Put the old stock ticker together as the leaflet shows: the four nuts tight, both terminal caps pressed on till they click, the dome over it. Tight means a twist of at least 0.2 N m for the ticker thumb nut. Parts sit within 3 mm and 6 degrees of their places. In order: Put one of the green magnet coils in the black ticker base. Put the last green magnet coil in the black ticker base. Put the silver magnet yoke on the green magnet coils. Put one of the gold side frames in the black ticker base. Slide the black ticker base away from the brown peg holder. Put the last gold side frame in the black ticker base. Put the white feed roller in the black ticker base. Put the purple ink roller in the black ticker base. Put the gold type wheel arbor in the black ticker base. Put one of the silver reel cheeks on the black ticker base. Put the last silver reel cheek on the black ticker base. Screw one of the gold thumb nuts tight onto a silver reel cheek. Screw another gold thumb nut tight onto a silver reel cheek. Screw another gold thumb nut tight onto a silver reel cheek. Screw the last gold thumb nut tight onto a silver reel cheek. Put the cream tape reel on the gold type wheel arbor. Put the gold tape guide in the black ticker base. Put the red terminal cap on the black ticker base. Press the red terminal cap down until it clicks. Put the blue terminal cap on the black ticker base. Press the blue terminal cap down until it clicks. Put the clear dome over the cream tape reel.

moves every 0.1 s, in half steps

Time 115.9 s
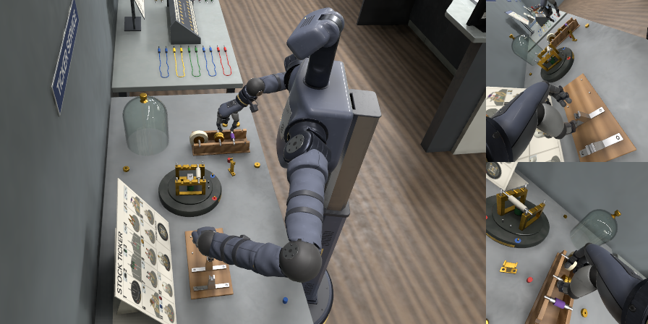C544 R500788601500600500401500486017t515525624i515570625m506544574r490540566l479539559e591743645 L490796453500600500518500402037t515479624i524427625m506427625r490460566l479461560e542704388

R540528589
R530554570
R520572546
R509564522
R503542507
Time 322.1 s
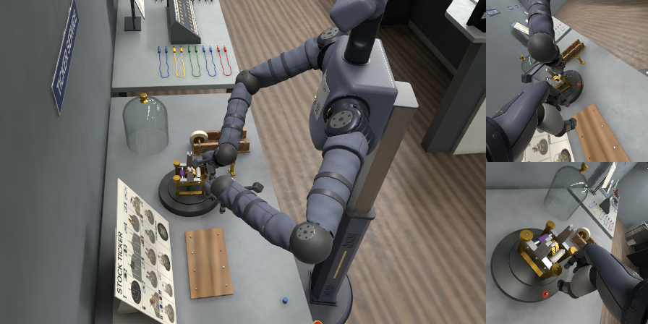C544 R485792535500600500459500591015t515526624i515568626m506544574r490540566l479539559e515721585 L497765476499600500517500401015t515475624i515432626m506457574r490460566l479461560e547695394

hold
hold
R501500502
hold
R501500504
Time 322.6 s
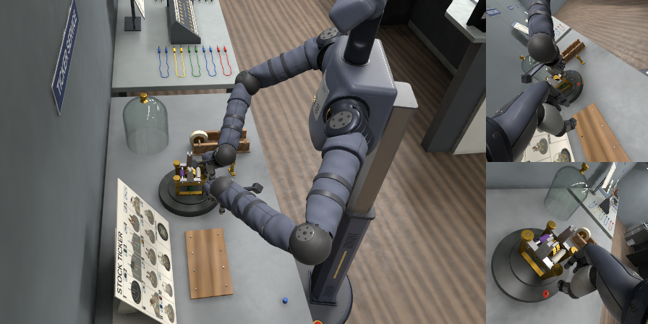C544 R484792535500600500459500591015t515526624i515568626m506544574r490540566l479539559e515721585 L497765476500600500517500401015t515475624i515432626m506457574r490460566l479461560e547695394

R501500502
hold
hold
hold
R476498505e492486497
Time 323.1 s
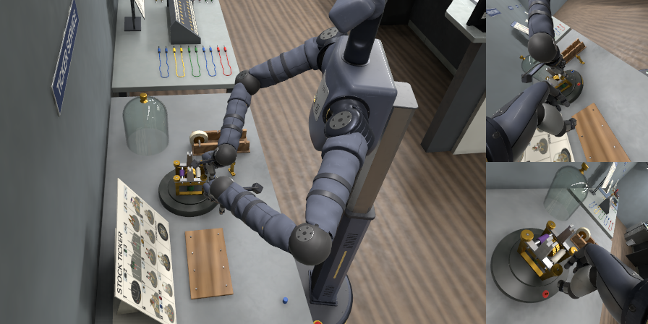C544 R484793535500600500459500591015t515526624i515568626m506544574r490540566l479539559e515721585 L496765476500600500517500401015t515475624i515432626m506457574r490460566l479461560e547695394

R453498506
R453498484
R466498464t505504500
R502500467t507507500
R539502484t503503500
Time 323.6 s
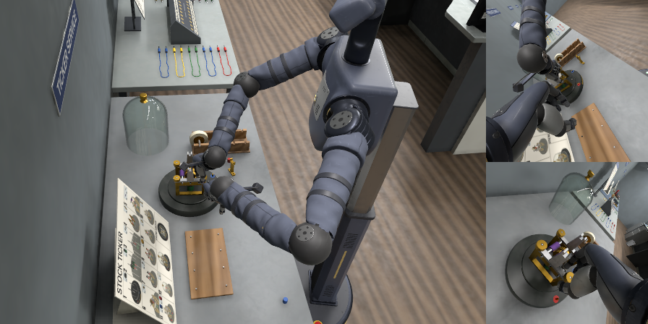C544 R477792530501600500459500591015t515526624i515568626m506544574r490540566l479539559e514719578 L496765476500600500517500401015t515475624i515432626m506457574r490460566l479461560e547694394

R545500516t500501500
R536500537t499499500e501502545
R501500534i500495499e495492530
R461500516
R453500484500500500500i499500500
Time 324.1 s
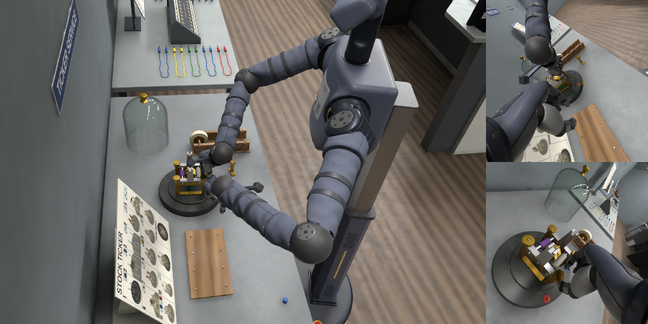C544 R480792536500600500458500591018t511523625i515567625m506544574r490540566l479539559e514719584 L497765476499600500517500401015t515475624i515432626m506457574r490460566l479461560e547695394

R465500462
R499502466t507507500
R539502484t503503500
R548498517t501501500
R537500539i500496499e500500543
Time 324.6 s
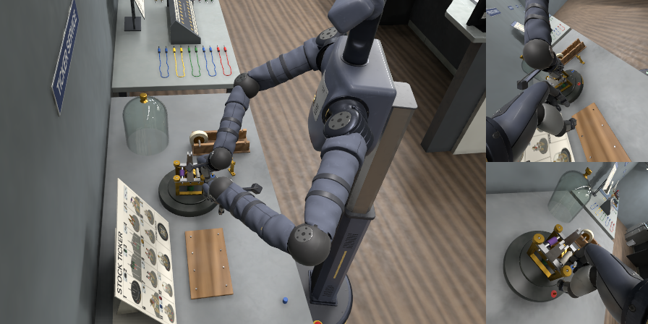C544 R481792531500600500459500591017t516526625i514572626m506544574r490540566l479539559e514720581 L496765476500600500517500401015t515475624i515432626m506457574r490460566l479461560e547695394

R498500533t499500500i501494499
R460500514i500498500
R453500484
R465500462
R500500468t507506500
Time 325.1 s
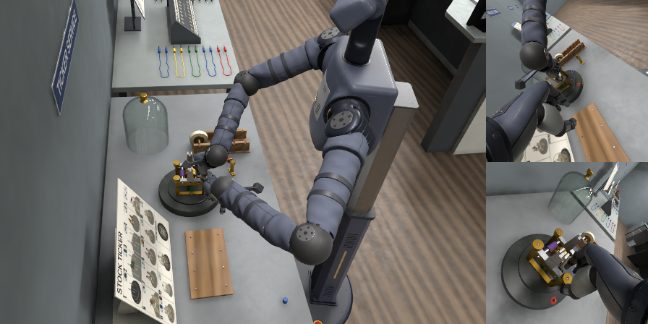C544 R476792532500600500458500591017t513524625i515568626m506544574r490540566l479539559e513719579 L497765476499600500517500401015t515475624i515432626m506457574r490460566l479461560e547695394

R539500484
R545500516t501500500
R537500539i500496499e502502542
R500500532i500495499e497492529
R460500514e493488503
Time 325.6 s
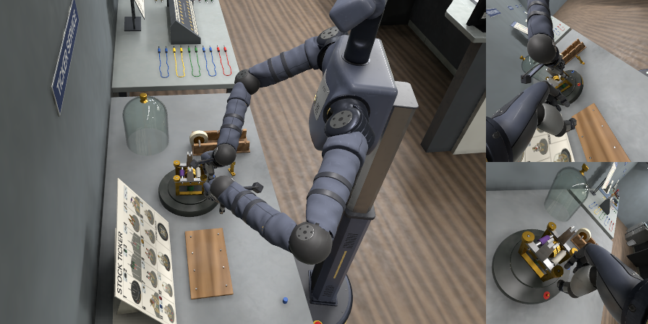C544 R482792535499600500458500591015t516526625i515568625m506544574r490540566l479539559e514720585 L497765476499600500517500401015t515475624i515432626m506457574r490460566l479461560e547694394

R453500484e493490473
R464500463i500501500e497494454
R500500468t506507499i500501500
R539500484t501503499
R547500516t500501500
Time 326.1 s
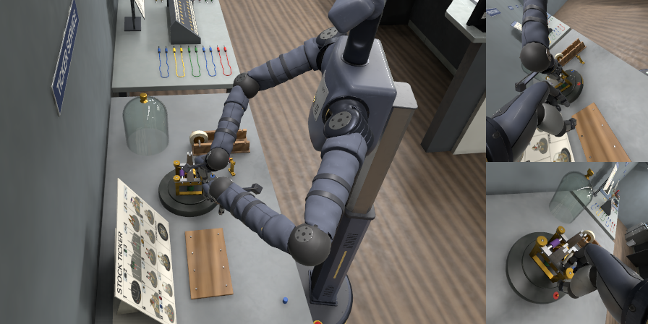C544 R479793530500600500458500591016t516526624i515572626m506544574r490540566l479539559e514719579 L496765476500600500517500401015t515475624i515432626m506457574r490460566l479461560e547695394

R541500537i499496499
R525500529i500494499
R506500510i500498500
hold
hold
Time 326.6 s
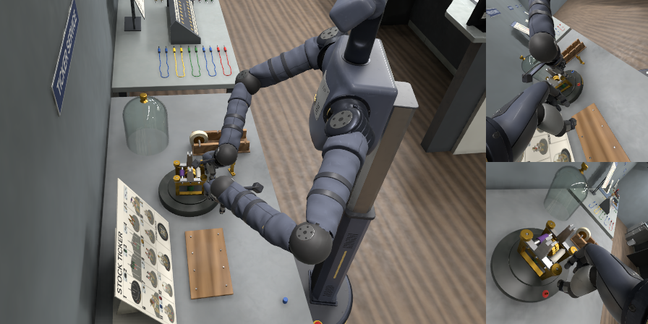C544 R485793535500600500458500591015t515526625i515568625m506544574r490540566l479539559e515721585 L497765476500600500517500401015t515475624i515432626m506457574r490460566l479461560e547695394

hold
hold
R477500507
R453500506e490484491
R453500484
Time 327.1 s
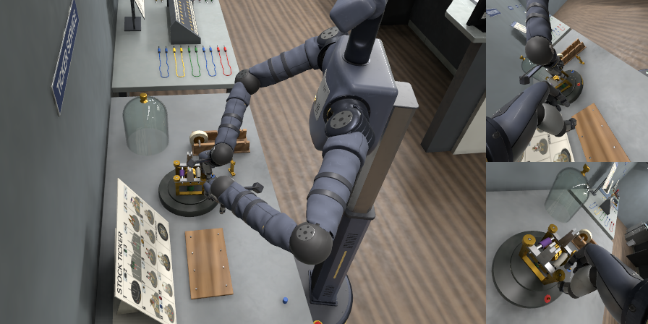C544 R480793536500600500458500591018t511523625i515568626m506544574r490540566l479539559e514719584 L497765476499600500517500401015t515475624i515432626m506457574r490460566l479461560e547694394

R464498465
R500500468t506506499
R539502484
R547500516t500501500
R536500537
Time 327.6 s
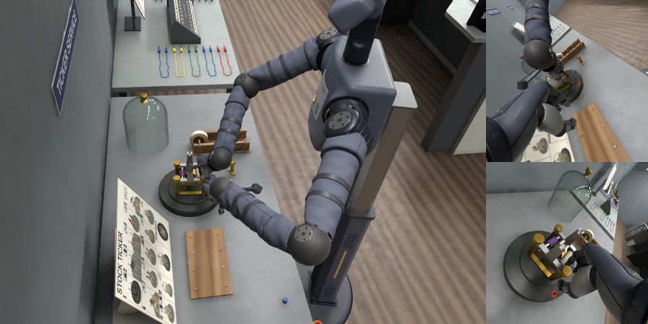C544 R481793531500600500458500591016t516526624i515572626m506544574r490540566l479539559e514720581 L496765476500600500517500401015t515475624i515432626m506457574r490460566l479461560e547694394

R501500534t499499500i500494499e495492530
R462500517i500498500
R453500484
R465500460i500501500
R499500466t508506500
